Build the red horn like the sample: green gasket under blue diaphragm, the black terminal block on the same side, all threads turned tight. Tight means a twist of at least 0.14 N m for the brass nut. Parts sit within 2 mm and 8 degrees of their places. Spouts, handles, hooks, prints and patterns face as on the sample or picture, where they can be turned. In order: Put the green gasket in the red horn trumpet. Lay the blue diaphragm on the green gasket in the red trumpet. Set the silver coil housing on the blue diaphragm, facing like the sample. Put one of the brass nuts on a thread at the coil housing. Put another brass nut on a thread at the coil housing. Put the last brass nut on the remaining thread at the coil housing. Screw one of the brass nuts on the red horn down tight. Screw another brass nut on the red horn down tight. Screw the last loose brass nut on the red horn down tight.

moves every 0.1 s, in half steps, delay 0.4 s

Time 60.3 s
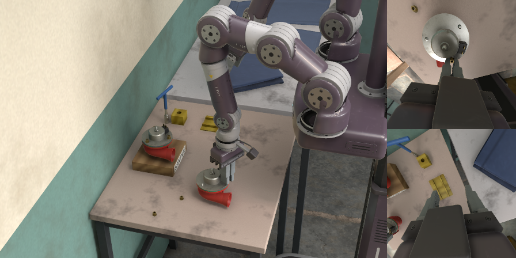C537 R528778703468593519552501585066e576664674 L520809592500600500574500567008e514682595

hold
hold
hold
L501498498501500503510
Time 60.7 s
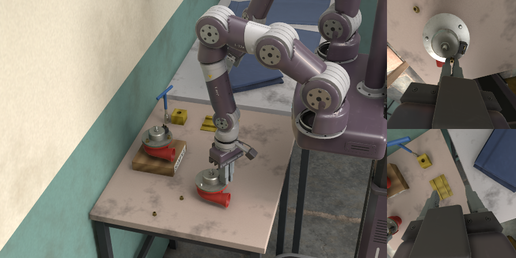C537 R527778703468593519552500585066e576664674 L520808592500600500574500567008e514681594

L503500499501500503507
hold
hold
hold
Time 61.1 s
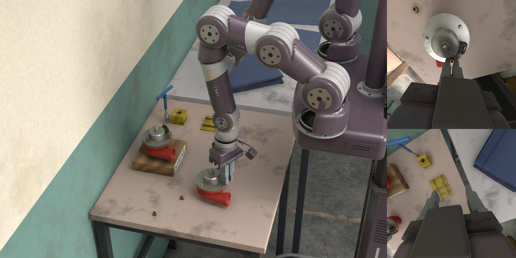C537 R528778703468593519552501585066e576664674 L520808592501600500574499567008e514681594

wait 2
L501484498
L499466497
L486440497502492505500
L467426491506478511512
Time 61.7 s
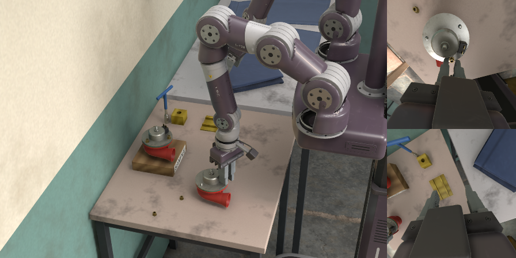C537 R528778703468593519552501585066e576664674 L520808592500600501574500567015e514681594

L433434479510458519500
L401454468514438525500
L381474463516428526500
L374486460516424524500
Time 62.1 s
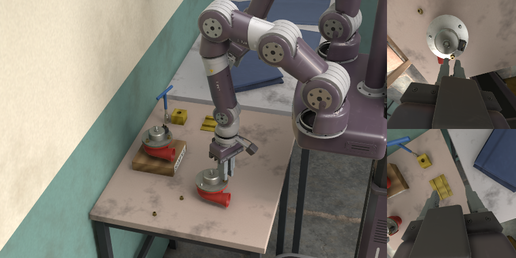C537 R528778703468593519552501585066e576664674 L519802591498600501573501568015e517675592

L378498461514424514500
L385512460514426503500
L397536463511432489500
L408558465508438480500
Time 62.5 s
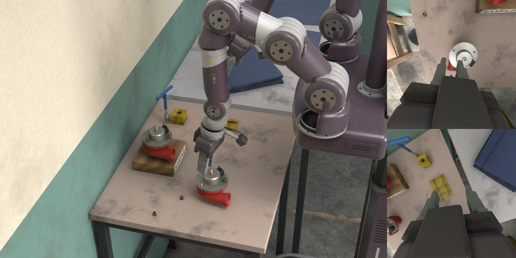C537 R528778703468593519552501585066e576664674 L500791586481598506541502591027e518666581

L430578472503448471500
L451584476499462470500
L472568484499474476500
L486542492500484483500
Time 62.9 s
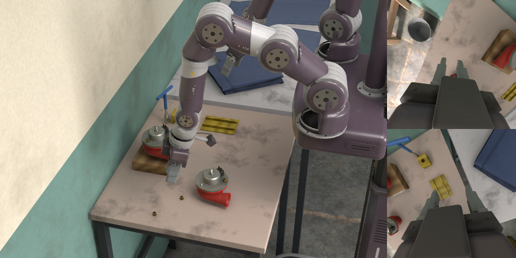C537 R528777703468593519552501585066e576664673 L476794578476597503490494599027e511672574

L494520498
L498506499499498497500
hold
hold
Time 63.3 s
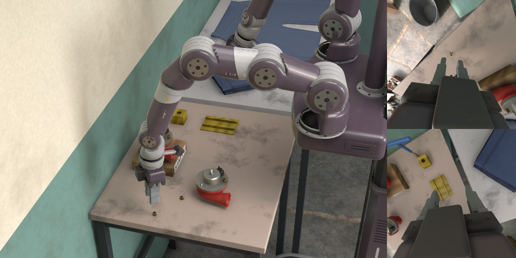C537 R527778703468593519552500585066e576664673 L465810573496600500461498592027e503692571

hold
hold
L502512501499498502500
L502528501499496502500
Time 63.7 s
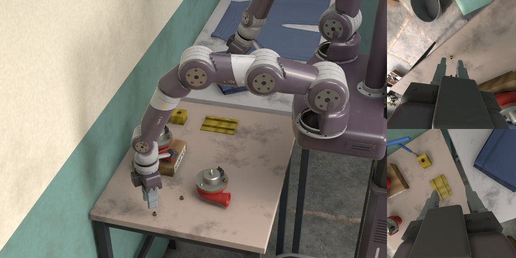C537 R528777703468593519552500585066e576664673 L464813573501600500458500591027e502697570

L500542500502494501500
L498548499502494501500
L500540500
L502524501
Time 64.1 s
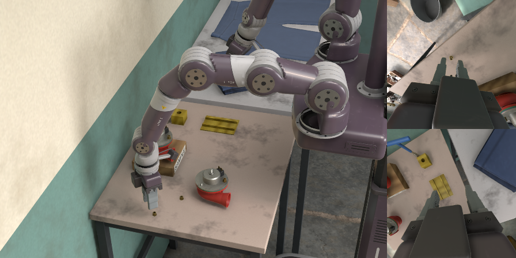C537 R528778703468593519552500585066e576664673 L464815573500600499457501590027e502698570

L502508501
hold
hold
L501498498500500500473
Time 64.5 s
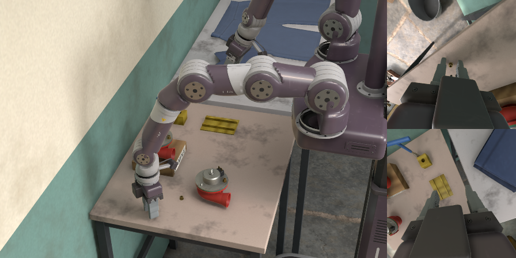C537 R527778703468593519552500585066e576664673 L463824573500600500454500589027e501707570

hold
hold
hold
hold
hold
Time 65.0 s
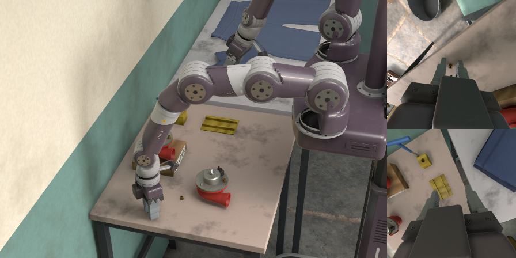C537 R528778703468593519552500585066e576664673 L463824573500600500454500589027e501708570

L502482501
L507462503499496502500
L529440514500478504500
L553428528501458507500
L580430543504436510500
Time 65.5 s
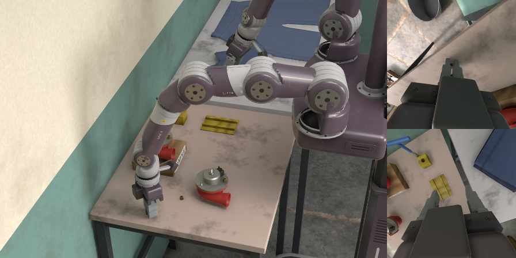C537 R528778703468593519552500585066e576664673 L463824573500600500454500589008e501708570

L596436550505424509500
L605442551506420500500
L600448547504426491500
L576464535501442487500
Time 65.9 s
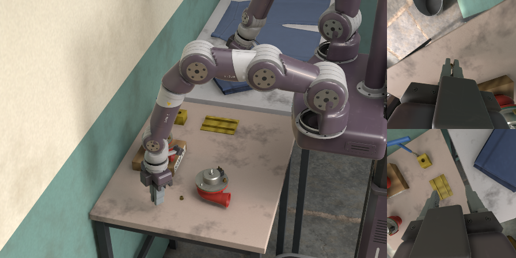C537 R528778703468593519552500585066e576664673 L470812577495600500437497578008e503694573

L551478523499462487500
L526488510499482491500
L510496502500494496500
hold
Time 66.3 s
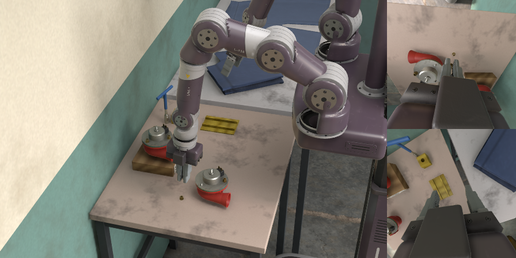C537 R528778703468593519552500585066e576664674 L490801587495600500406495534008e511677581

hold
hold
L517500496502502501500
L529504492502504501500
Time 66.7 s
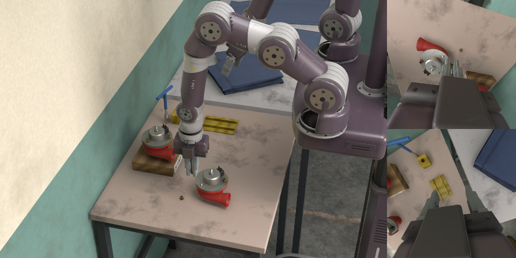C537 R528778703468593519552500585066e576664674 L494799589500600499403500523008e513674584

L530520490502504501500
L523536492500504500500
L512538496
L506530500
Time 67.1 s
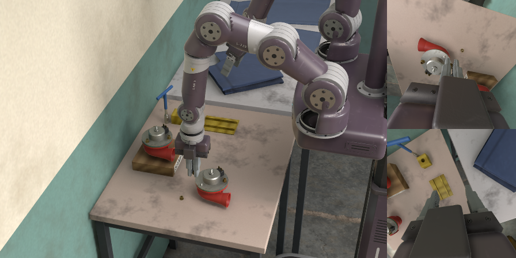C537 R528778703468593519552501585066e576664674 L496799589500600500403500523008e513674584

L503516499
L503504499
hold
hold
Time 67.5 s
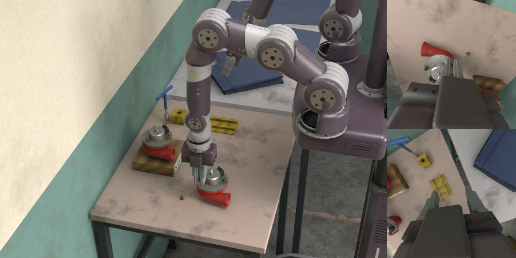C537 R528778703468593519552500585066e576664674 L500806588500600500403500526008e511679584

hold
L500502500
L500506500
L501504498
